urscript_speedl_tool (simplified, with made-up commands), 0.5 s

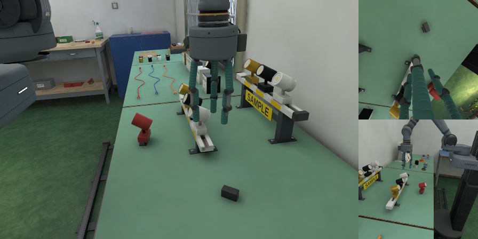R 66 233 507, -1 100 1, -27 1 -96, 61. Camera 382, -2 44 90, 100 5 0

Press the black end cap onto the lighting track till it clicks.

speedl(in_tool([0.041, 0.086, 0.039, -0.01, 0.01, 1.13]), a=5)
rq_move(134)
